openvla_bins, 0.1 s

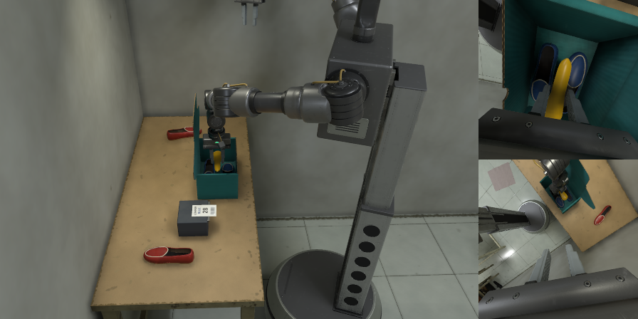R 40 -535 1605, 0 87 49, -92 -19 34, 30. L -91 2 1725, 0 80 60, -100 2 -3, 32. Base. Camera 1158, 1 -80 -61

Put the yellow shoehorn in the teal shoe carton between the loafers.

128 128 128 128 128 128 70 128 135 133 128 128 128 47 128 128 128
